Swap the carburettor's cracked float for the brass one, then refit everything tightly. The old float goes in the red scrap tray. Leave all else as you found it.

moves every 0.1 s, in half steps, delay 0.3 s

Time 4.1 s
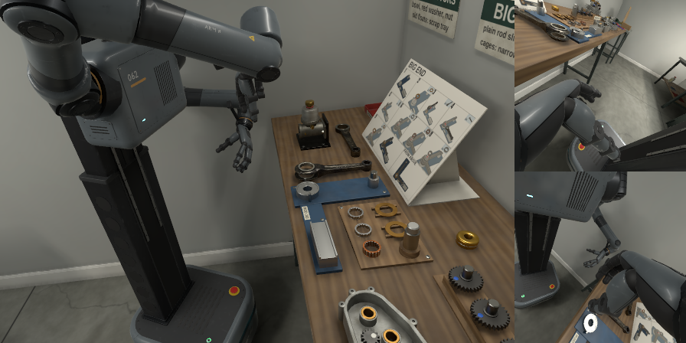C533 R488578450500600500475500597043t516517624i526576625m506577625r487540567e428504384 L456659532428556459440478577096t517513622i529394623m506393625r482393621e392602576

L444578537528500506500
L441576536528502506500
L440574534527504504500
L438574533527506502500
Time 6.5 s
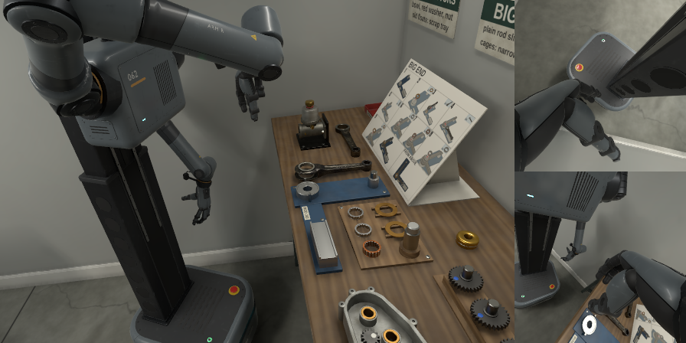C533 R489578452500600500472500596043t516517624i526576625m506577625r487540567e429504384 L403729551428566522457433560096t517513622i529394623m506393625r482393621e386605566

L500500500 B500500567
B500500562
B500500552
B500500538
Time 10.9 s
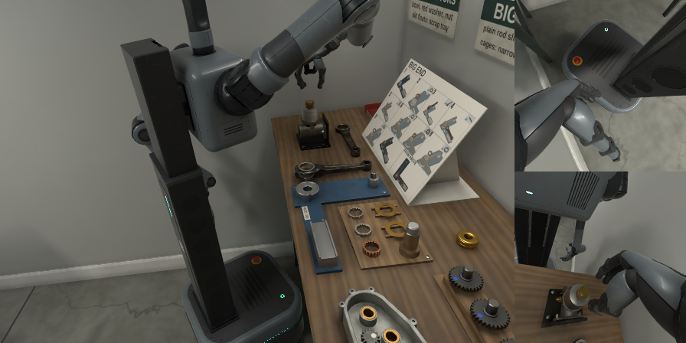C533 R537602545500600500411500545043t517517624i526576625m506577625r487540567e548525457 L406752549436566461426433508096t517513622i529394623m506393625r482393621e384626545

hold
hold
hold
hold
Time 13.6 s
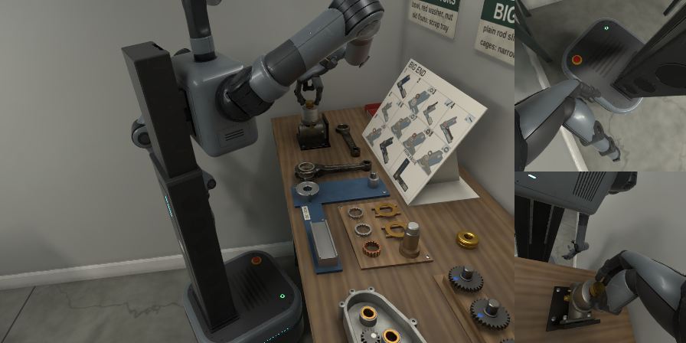C533 R535615544500600500411500545027t516525624i526569625m506569625r487540567e550533457 L406754549436566461426433508096t517513622i529394623m506393625r482393621e383630545

Rt504537484i499481494m500483493r500500497
R498498501m500484493r500500497
R498498501500488500500t505537483i498480493m500483492r500500497
R498498501500466500500t505535484i498481494m500484493r500500497
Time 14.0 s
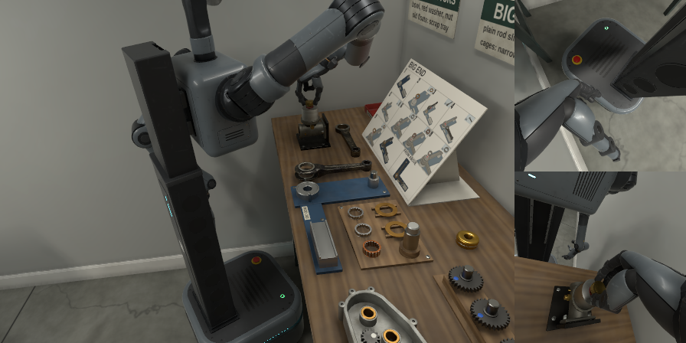C533 R535615544500600500411500545020t517529623i525567624m506566624r487540564e550533457 L406754549436566461426433508096t517513622i529394623m506393625r482393621e383630545

R499498503500438500500t505533486i499482495m500485494r500500497
R499498503500412500500t505531487i499484495m500486494e506512577
R499498503498396501500t504528489i499485495m500487495r500501497
R499498503498390501500t504525491i499486496m500488496
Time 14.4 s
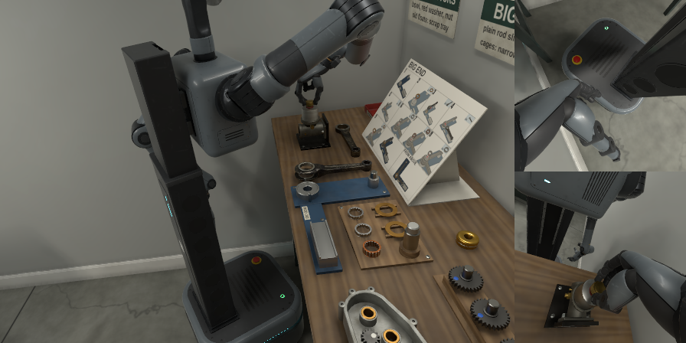C533 R535615544500600500404500529020t516529623i525566624m506565624r487540561e551533460 L406754549436566461426433508096t517513622i529394623m506393625r482393621e383630545

R500498500500392500500t503523492i499488496m500490496e484506581
R500498500500394500500t502522493r500501499
R500498500499394498500t502520493i499489496m500491496
R500498500499392498500i499489497r500501499e473488551
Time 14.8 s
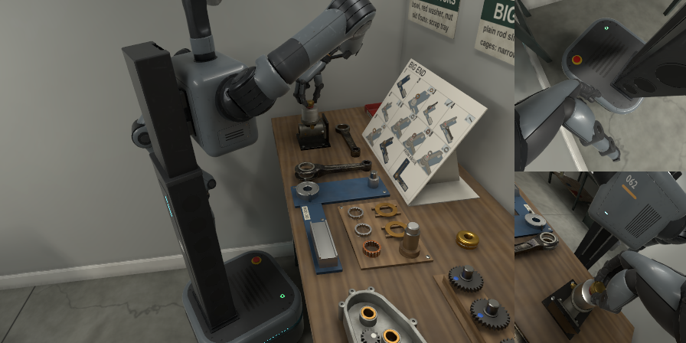C533 R535615544500600500410500455020t517529623i525567625m506565624r487541558e552537477 L406754549436566461426433508096t517513622i529394623m506393625r482393621e382630545

R502498499498394501500t503521493
R502498499498394501500t503525491i499486496m500488495
R502498499500392500500t503526490e474472510
R504498499500394500500
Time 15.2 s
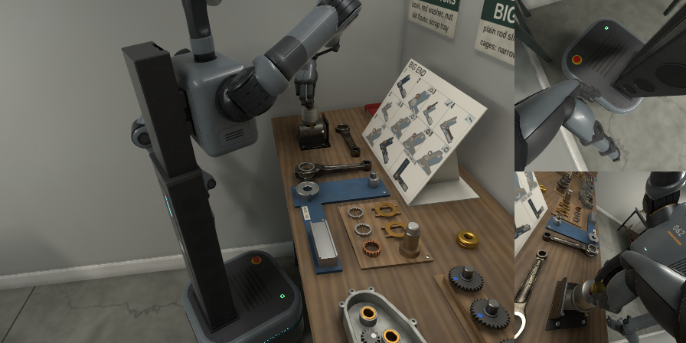C533 R534615544500600501469501405020t516529623i525567624m506566624r486542557e547536490 L406754549436566461426433508096t517513622i529394623m506393625r482393621e382630545

R504496499500394500500
R504496499500394500500
R504498499500394500500e495470455
R504498500500392500500
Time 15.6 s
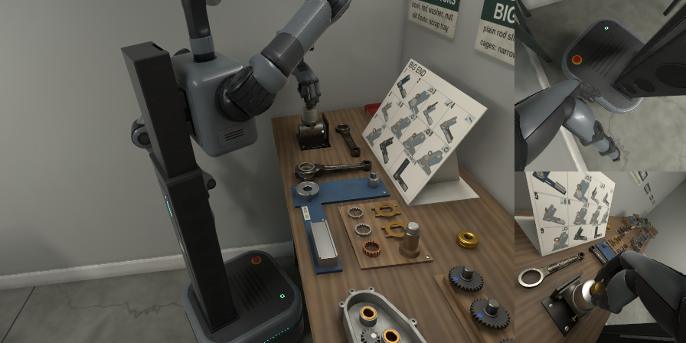C533 R534615544500600500547500412020t515529623i525566624m506566624r486542556e542531492 L406754549436566461426433508096t517513622i529394623m506393625r482393621e382630545

R503496501500394500500t505526491i499488496m500489496
R504496500501392502500
R504498500501394502500e519502396
R503498501501394502500t505525491m500490496
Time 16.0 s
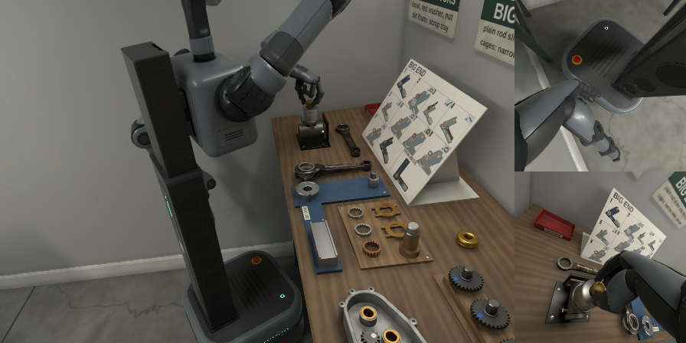C533 R534615544500600500596500472020t515528623i525566624m506565624r486542556e542526484 L406754549436566461426433508096t517513622i529394623m506393625r482393621e382630545

R503498501501394502500t504525492i499490497m500492497
R501498502501394502500t503524492e516540382
R501498502503402501500
R501498502501414504500 L500500500
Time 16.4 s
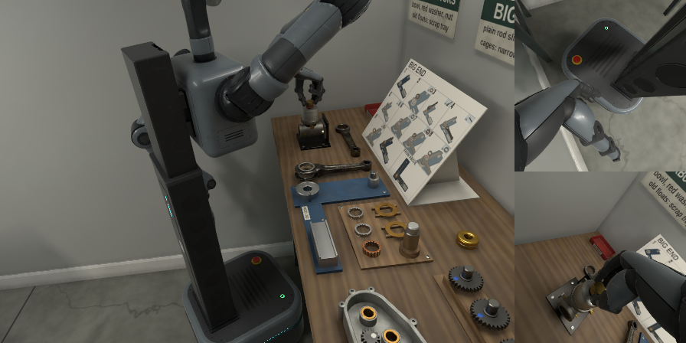C533 R534615544500600499587500549020t517528623i525565624m506564624r486542556e546526463 L406754549436566461426433508096t517513622i529394623m506393625r482393621e382630545

R501498502501422504500
R501498502501444504500
R501498504503474503500
R500498504
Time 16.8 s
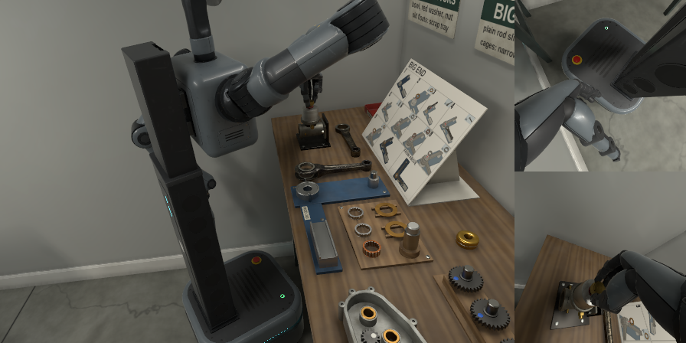C533 R534615544501600499536501593020t517528623i525566624m506565624r486542556e549536442 L406754549436566461426433508096t517513622i529394623m506393625r482393621e382630545

hold
Rt502523493
R499498503501504502500t501511497i500495498m500496498
R498498501501506502500t500500499i500501500m500501500
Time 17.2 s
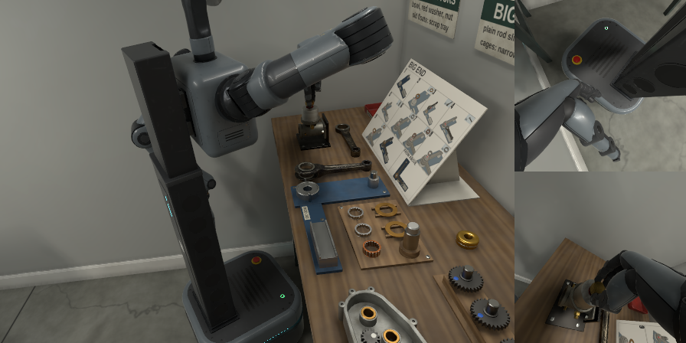C533 R535615543502600500517500599020t517528623i525566624m506565624r486542556e550541438 L406754549436566461426433508096t517513622i529394623m506393625r482393621e382630545

R498498501501508502500t500499500
R498498501501510502500t500499500i500502500m500502500
R498498501499516503500t500499500i500502500m500502500e495484508
R500498500499524503500t501498500i500503500m500503500
R498500501500544500500t500494500i501506500m500506500r500499504
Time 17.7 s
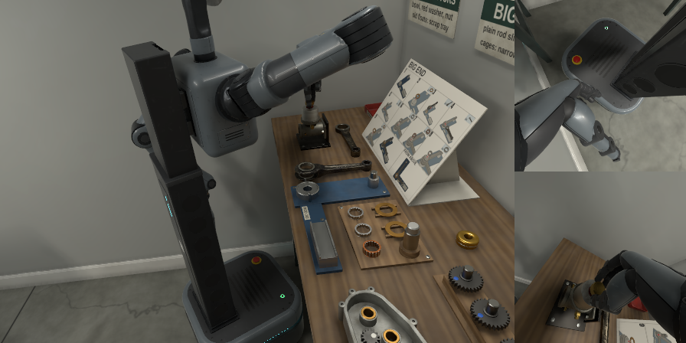C533 R535615544501600500520499598024t517526623i525567624m506566624r486542556e550540438 L406754549436566461426433508096t517513622i529394623m506393625r482393621e382630545

R500500500500566500500t500495500i500504500r500499505
R501498502499582498500r500499505e490450573
R501498502499596498500r500499506
R501500502501606497500r500499505e484454618
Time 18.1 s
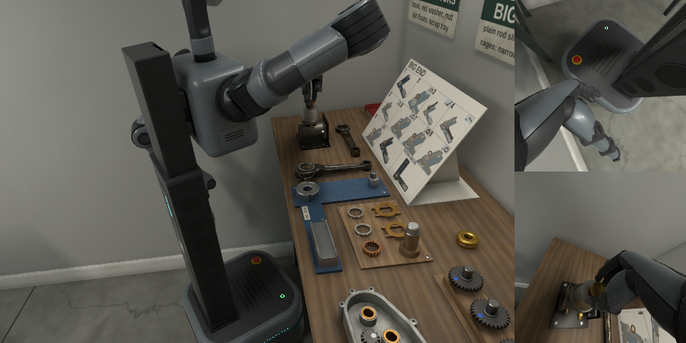C533 R534614544500600500539500592030t517523623i526571624m506570624r487542557e548536441 L406754549436566461426433508096t517513622i529394623m506393625r482393621e382630545

R501500502501610497500r500499504
R501500502499612498500e476480619
R501500502499612498500r500500501
R500500500499610498500
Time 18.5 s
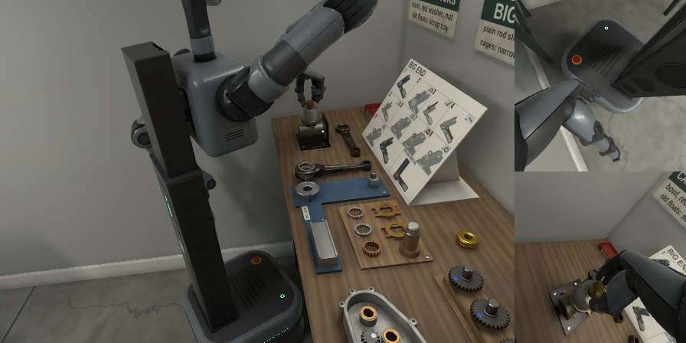C533 R534614544499600501588500547036t517520623i526573624m506573624r487540565e546527460 L406754549436566461426433508096t517513622i529394623m506393625r482393621e382630545

R500502500498610501500e487514576
R502502499500610500500
R500500500500608500500
R500500500500610500500
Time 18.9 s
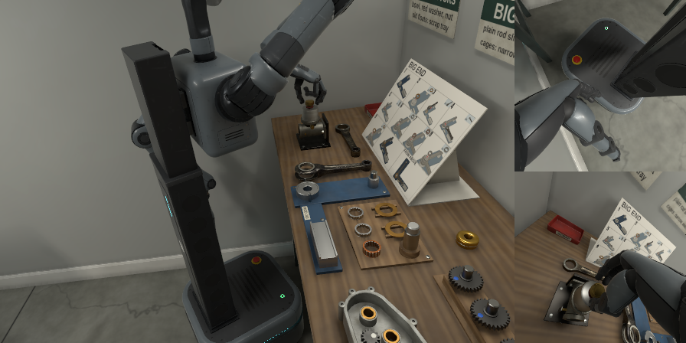C533 R534614544501600501594500466037t517520623i526573624m506573624r487540566e542525482 L406754549436566461426433508096t517513622i529394623m506393625r482393621e382630545

R502502499500610500500e513528516
R502502499500610500500
R501500497502610499500
R501500497502610499500e528518472
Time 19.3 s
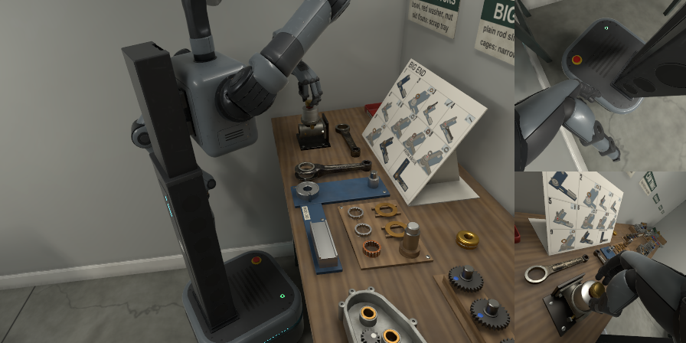C533 R534614544500600500539500408037t517520623i526573624m506573624r487540566e542531492 L406754549436566461426433508096t517513622i529394623m506393625r482393621e382630545

R501500497500610500500
R499500498500608500500
R499502498502608499500e521500434
R499500498502610499500
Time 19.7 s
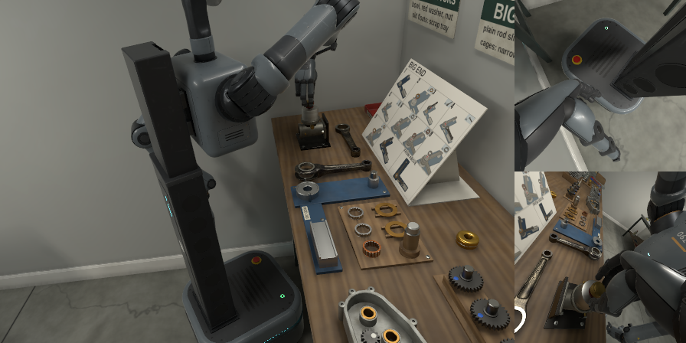C533 R535614544501600500459500409037t517520623i526573624m506573624r487540566e547535490 L406754549436566461426433508096t517513622i529394623m506393625r482393621e382630545

R499500498502612499500
R499500496502610499500e502484405
R499500498504610499500
R497500499504610499500
